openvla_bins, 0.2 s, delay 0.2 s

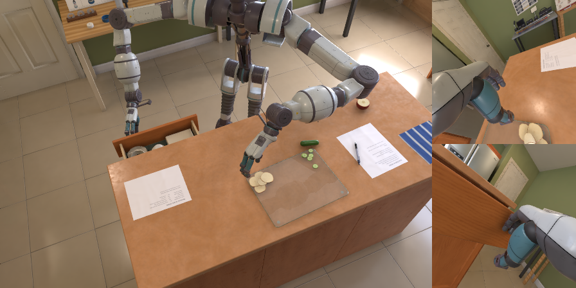R -483 -45 2138, 2 97 26, -8 26 -96, 74, tips 21 11 153, 30 104 155, 6 106 155. L 152 92 1550, -6 71 70, 60 -54 59, 75, tips 21 -10 153, 30 -106 155, 6 -106 155. Base. Camera 1681, -5 -60 -79

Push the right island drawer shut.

137 147 116 114 128 129 166 128 128 128 128 128 128 128 128 128 128 128 128 128 128 128 161 128 128 128 128 128 128 128 128 128 128 128 128
